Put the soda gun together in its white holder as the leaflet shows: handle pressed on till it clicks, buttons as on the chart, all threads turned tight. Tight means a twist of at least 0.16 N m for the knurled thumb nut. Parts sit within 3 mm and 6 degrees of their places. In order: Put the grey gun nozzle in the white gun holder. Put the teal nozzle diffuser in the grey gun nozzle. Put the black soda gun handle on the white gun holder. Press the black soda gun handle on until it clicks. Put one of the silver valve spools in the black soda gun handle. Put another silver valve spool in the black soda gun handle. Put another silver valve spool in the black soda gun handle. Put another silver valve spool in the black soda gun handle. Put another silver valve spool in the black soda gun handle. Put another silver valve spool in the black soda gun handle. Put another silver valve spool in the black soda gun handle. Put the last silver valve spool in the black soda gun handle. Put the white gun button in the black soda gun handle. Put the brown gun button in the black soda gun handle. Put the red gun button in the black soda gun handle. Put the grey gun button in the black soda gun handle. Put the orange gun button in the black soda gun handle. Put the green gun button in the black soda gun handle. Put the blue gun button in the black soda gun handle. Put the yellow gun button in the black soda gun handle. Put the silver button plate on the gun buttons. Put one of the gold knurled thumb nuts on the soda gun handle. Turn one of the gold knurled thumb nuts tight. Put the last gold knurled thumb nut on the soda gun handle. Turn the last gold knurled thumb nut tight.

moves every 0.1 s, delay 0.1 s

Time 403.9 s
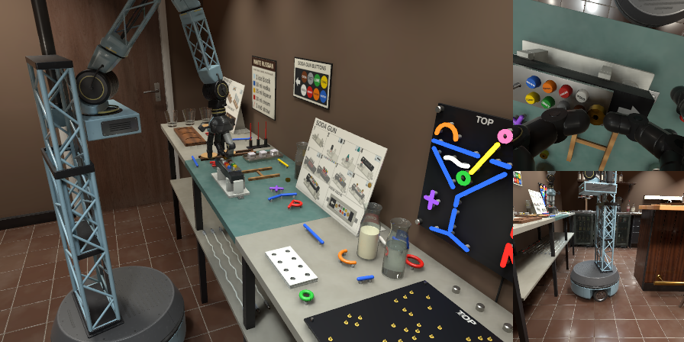C521 R466632628512599490446515583014t500478658i530595676m500515660r470595676e419455627

hold
R500500500
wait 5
Rt500503499m500495497
Rt500501500m500498499
Rt500499500m500501500
hold
Rt500498500m500501500
Rt500498500m500501500
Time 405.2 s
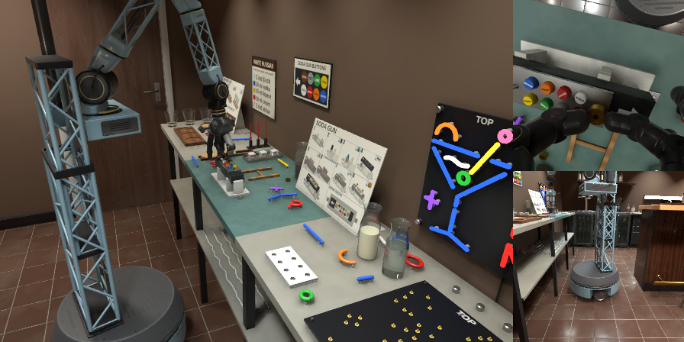C521 R466633628512599490446515583016t500477658i530595676m500517660r470595676e420456627

Rt500496500m500504500
Rt500497500m500504500
Rt500499500i500507497m500504500r500507497
Ri500518490m500503500r500517491
Rt500501500i500520489r500520488
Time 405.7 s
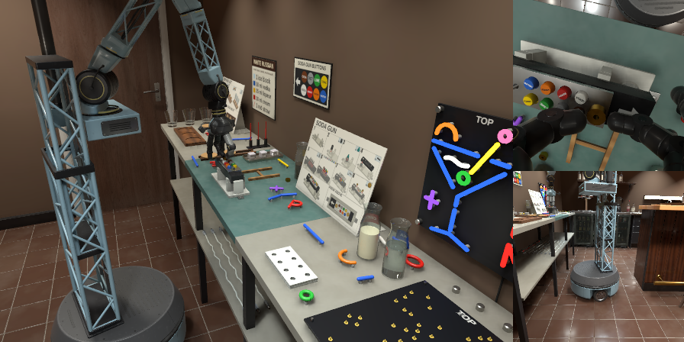C521 R466633628512599490446515583023t500475658i530598675m500521660r470598675e420456627

Ri500518488r500520486
Ri500513490r500513490
Ri500509492r500510492
Ri500506495
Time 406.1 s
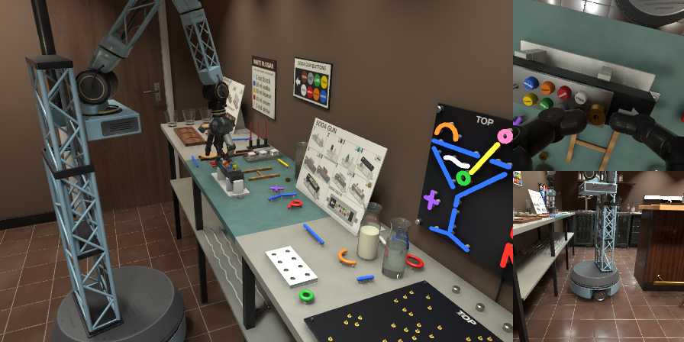C521 R466633628512599490446515583023t500475658i530620661m500522660r470620661e420456627

hold
R500499499502500503500i500502499
R500499499504500505500r500501499e504502468
R501499497505500506500
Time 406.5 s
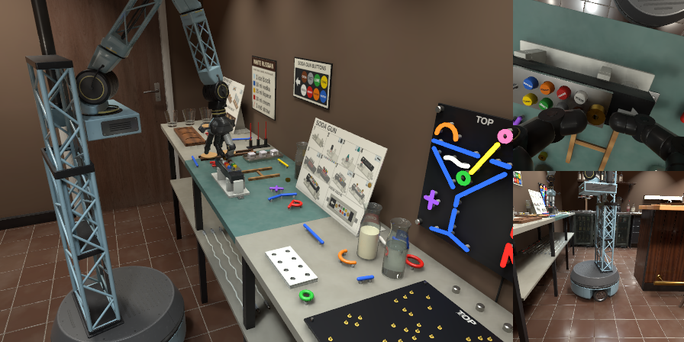C521 R466633628509599491446512583023t500475658i530625657m500522660r470624658e420456621

R501499498506500507500e505505461
R500499499506500507500e504506464
R500499499505500504500
hold
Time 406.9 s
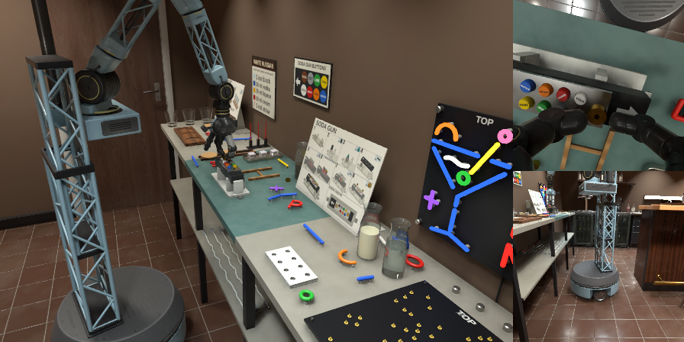C521 R466632628501600499445502584023t500475658i530625657m500522660r470625657e422458609

hold
hold
hold
R500500499500499500500t500501500m500499500
